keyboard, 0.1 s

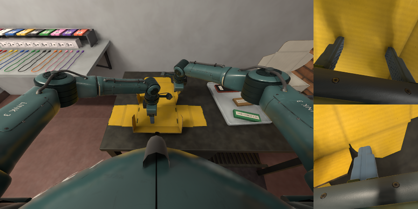R 119 493 544, 1 94 34, 1 -34 94, 0. L -22 528 373, 0 100 0, -2 0 -100, 72. Base. Head 0 50. Camera 543, 0 76 65, 100 0 0

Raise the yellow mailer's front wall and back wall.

-
